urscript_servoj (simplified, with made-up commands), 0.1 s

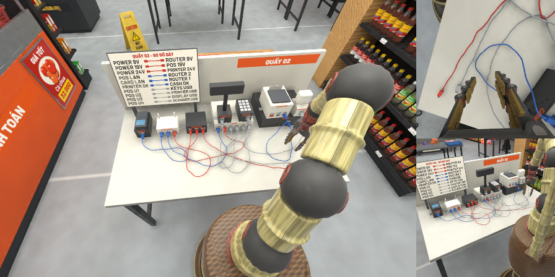R joints 54 24 31 87 1 38 24, 385 -475 905, 1 0 -100, 98 21 1, 50. Torso joints 253. Base. Camera 44 159 1735, 54 -21 -82, -36 -93 0
servoj([0.9356, 0.4198, 0.5347, 1.5189, 0.0184, 0.6572, 0.4132])
rq_move(159)
set_torso([0.253])
set_base([0.000, 0.000, 0.0000])

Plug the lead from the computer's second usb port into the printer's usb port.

servoj([1.0220, 0.4542, 0.5353, 1.4929, 0.0103, 0.6562, 0.5643])
set_base([0.000, 0.000, -0.0002])
